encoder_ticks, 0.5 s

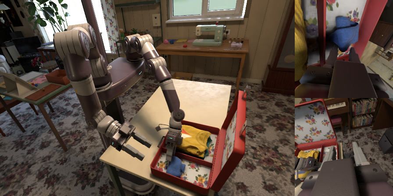R joints 54 22 54 105 -53 -65 -2, 410 -395 290, 90 -1 -43, -1 -100 1, 50. L joints -37 81 31 34 70 30 -25, 438 -225 53, 0 -58 -81, 0 -81 58, 34. Torso joints 844. Base. Camera 645 -723 770, -43 73 -54, 89 44 -11
2661,2302,2661,3247,1449,1303,2025,50,1630,2971,2402,2430,2847,2388,1766,34,844,0,0,2048

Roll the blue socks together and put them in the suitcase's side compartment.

2662,2302,2661,3247,1448,1303,2025,50,1632,2813,2510,2520,2863,2350,1724,40,844,0,0,2048
